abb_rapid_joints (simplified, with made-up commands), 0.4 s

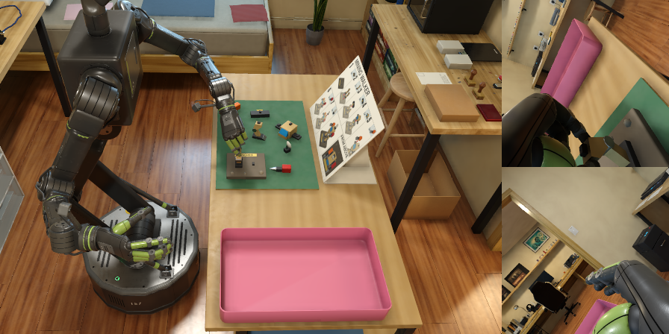R joints -31 11 81 114 115 -57 23, 219 -540 1097, 87 49 4, 49 -87 10, 96, tips 15 -12 123, 21 106 124, 4 106 125, -13 107 122, -28 104 102. L joints 46 26 -70 108 46 -47 -24, 427 -65 894, 42 -15 -90, 2 99 -16, 8, tips 14 -31 123, 15 -65 125, 6 -45 63, -10 -43 56, -22 -42 51. Torso joints 467. Base. Camera 384 -1183 1963, 6 69 -72, 100 -4 4
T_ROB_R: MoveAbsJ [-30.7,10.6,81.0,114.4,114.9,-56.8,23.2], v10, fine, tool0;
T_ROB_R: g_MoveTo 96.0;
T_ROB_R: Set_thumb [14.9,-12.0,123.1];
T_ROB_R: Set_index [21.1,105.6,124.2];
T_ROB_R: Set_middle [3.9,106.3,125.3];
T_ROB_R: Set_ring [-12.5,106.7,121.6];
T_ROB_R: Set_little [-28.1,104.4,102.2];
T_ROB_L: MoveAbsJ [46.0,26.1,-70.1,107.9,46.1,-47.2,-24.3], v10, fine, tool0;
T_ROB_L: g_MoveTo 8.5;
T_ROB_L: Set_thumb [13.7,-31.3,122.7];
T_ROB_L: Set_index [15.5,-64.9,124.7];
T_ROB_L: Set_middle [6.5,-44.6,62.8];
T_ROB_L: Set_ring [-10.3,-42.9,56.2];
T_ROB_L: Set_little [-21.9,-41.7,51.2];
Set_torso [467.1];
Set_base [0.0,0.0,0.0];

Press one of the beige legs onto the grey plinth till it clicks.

T_ROB_R: MoveAbsJ [-30.7,10.5,81.0,114.5,114.9,-56.8,23.2], v10, fine, tool0;
T_ROB_L: MoveAbsJ [46.4,26.0,-70.0,108.0,46.4,-47.7,-24.2], v10, fine, tool0;
T_ROB_L: g_MoveTo 0.0;
T_ROB_L: Set_thumb [19.1,-63.8,108.1];
T_ROB_L: Set_index [21.6,-30.7,108.4];
T_ROB_L: Set_ring [-10.4,-43.2,56.1];
T_ROB_L: Set_little [-21.2,-41.0,51.8];
Set_base [0.0,0.1,0.0];
